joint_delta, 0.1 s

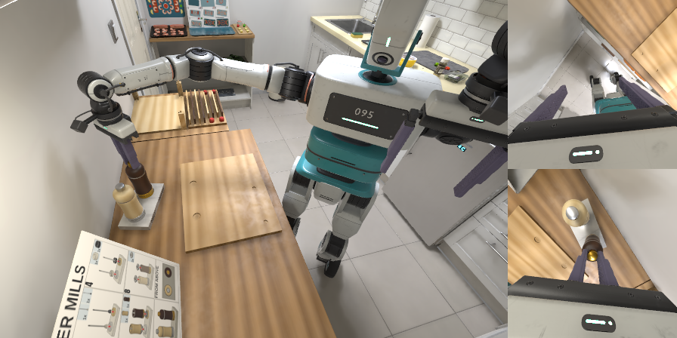R joints 114 66 -116 52 -80 93 -10, 464 -617 179, -1 0 -100, -10 -99 0, 25. L joints 145 34 -105 102 137 -99 65, 345 141 382, 0 0 -100, 0 -100 0, 128. Torso joints 391. Base. Camera 790 -38 719, -64 -28 -71, -44 90 4

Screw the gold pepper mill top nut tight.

R496504504506496495729488 L499498500498500500500500 B500500500
